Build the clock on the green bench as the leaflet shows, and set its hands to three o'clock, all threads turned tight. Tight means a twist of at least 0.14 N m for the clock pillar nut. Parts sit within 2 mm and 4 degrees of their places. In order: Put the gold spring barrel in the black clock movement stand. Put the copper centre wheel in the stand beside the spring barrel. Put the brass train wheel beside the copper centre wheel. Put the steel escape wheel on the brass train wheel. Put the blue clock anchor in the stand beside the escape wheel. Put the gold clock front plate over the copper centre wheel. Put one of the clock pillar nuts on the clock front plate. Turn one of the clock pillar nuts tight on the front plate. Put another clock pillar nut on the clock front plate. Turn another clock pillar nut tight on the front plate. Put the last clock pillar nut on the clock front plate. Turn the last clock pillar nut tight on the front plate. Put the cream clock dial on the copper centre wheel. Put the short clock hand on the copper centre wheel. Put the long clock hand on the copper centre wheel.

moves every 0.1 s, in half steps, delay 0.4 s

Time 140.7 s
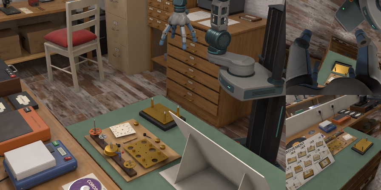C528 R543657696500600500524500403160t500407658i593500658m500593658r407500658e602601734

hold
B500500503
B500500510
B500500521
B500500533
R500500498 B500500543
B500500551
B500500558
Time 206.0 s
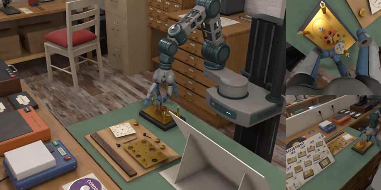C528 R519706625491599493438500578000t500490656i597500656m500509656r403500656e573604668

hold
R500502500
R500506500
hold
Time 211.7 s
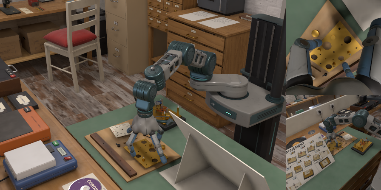C528 R498715539500600500417500444096t500443658i624500638m500557658r376500638e536636599

R500508500
R500508500
R500508500
R500508500
R500506500
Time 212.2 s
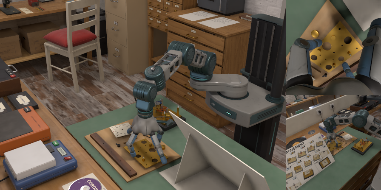C528 R498716539500600500417500444096t500443658i624500638m500557658r376500638e536636599

R500500500
hold
hold
hold
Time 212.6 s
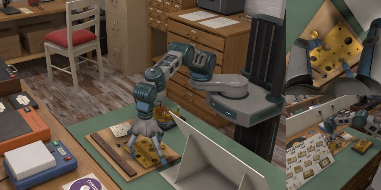C528 R498717539500600500417500444096t500442658i624500638m500557658r376500638e536637598

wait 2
Rt500505500m500495500
hold
Rt500505500
Rt500505500m500495500
Rt500505500m500495500
Rt500501500m500495500
Rt500506499m500491499
Rt500517496i497500503m500474494r504500504
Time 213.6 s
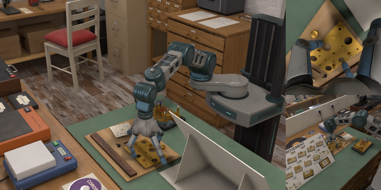C528 R498717539500600500417500443088t500447658i624500638m500554658r376500638e536637598

Rt500528492i494500506m500459486r507500506
Rt500531490i493500506m500454482
Ri492500506r507500505
R498496500500500500500i493500506m500454483r507500505
R498488500i493500505r507500505
R500480500i493500505r507500505
